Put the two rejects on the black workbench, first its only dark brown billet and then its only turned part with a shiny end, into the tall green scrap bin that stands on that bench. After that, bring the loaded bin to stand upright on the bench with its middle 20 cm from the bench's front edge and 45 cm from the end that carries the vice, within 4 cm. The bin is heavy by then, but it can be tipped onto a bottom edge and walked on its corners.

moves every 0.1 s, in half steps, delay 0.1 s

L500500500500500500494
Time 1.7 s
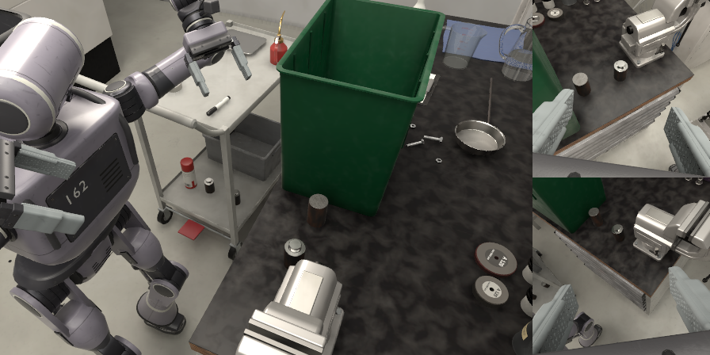C546 R439604343565570530540503408094e373621292 L482626444544563436414509450094e460646525

L503504495500494502500
L507508485497486504500
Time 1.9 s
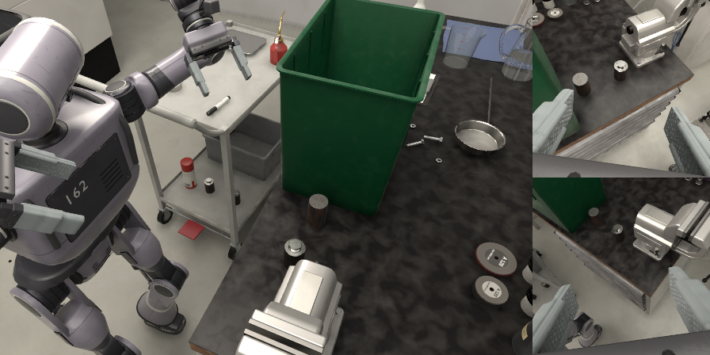C546 R439604343565570530540503408094e373621292 L482626443544564437415508449089e461646525

L512514472497478505500
L516522464496472507500
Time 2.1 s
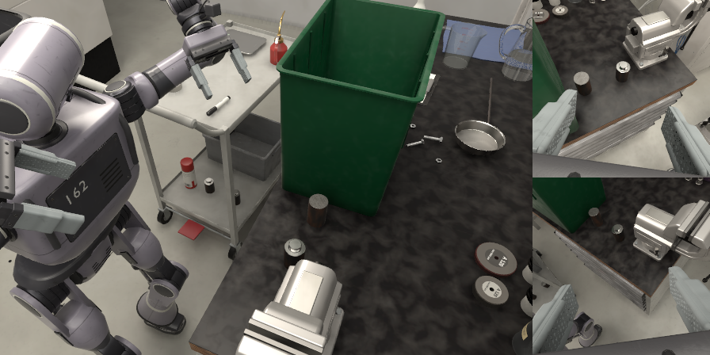C546 R439604343565570530540503408094e373621292 L483628440548564440419506442088e462645523

L520526463496468507500
L522528464496466507500
